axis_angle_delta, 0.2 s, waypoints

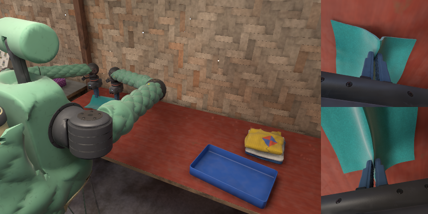R 839 281 839, 0 2 -100, 100 7 0, 6. L 828 461 839, 0 -3 -100, 100 7 0, 6. Base. Camera -353 -722 1644, 77 42 -49, 48 -88 0

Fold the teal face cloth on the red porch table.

right position: 0.0 0.0 0.4; gripper: 0.7
left position: -0.1 0.1 0.4; gripper: 0.7
base: 0.0 0.0 0.0
